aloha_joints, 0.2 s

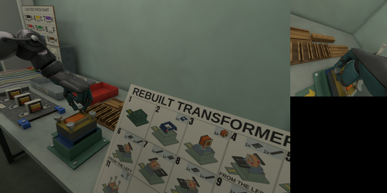R joints 1 88 129 -30 -65 57, 741 -83 133, 0 0 -100, 64 -77 0, 10, tips 5 35 120, 24 58 122, 7 62 123, -8 28 67, -17 31 58. Torso joints 709. Base. Camera 463 -506 402, 79 45 -42, 53 -84 8
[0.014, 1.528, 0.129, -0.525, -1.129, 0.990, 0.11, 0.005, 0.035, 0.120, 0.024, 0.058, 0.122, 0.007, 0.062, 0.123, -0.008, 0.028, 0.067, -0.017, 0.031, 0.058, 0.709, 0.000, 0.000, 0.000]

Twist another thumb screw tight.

[-0.017, 1.530, 0.155, -0.608, -1.305, 1.263, 0.00, 0.024, 0.058, 0.109, 0.021, 0.048, 0.119, 0.005, 0.047, 0.116, -0.008, 0.029, 0.064, -0.017, 0.031, 0.057, 0.709, 0.000, 0.000, 0.000]
